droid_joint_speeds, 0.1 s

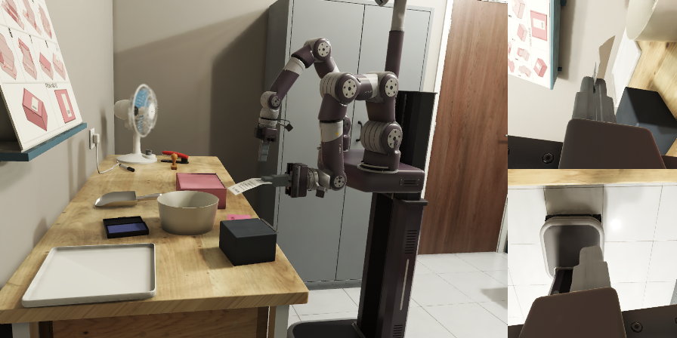R joints -14 7 18 119 -3 31 6, 378 -117 1011, 9 -1 -100, 17 -98 2, 0. L joints 18 13 69 108 -8 -100 -92, 457 284 1017, 99 17 0, 0 0 -100, 0. Torso joints 724. Base. Camera 732 1364 1281, -21 -96 -20, -98 20 6

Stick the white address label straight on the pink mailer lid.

[0.04, 0.35, -0.10, -0.50, -0.13, 0.02, -0.63, 1.00, -1.21, 0.00, -0.13, -0.04, 1.12, 0.24, 0.15, 1.00, 0.000, 0.000, 0.000, 0.00]
